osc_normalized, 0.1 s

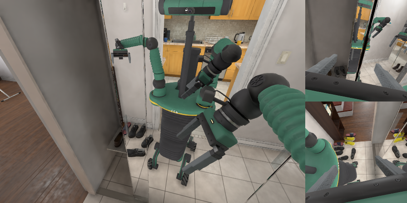R 375 -92 1194, -1 58 -81, 100 -1 -3, 110. L 292 419 1245, 76 -60 -24, -63 -78 -5, 110. Base. Camera 120 3 1548, 83 1 -56, 1 -100 0

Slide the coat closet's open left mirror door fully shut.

[0.000, 0.000, 0.000, 0.000, 0.000, 0.000, -1.00, 0.019, -0.020, -0.017, 0.000, 0.000, 0.000, -1.00, 0.000, 0.000, 0.000]
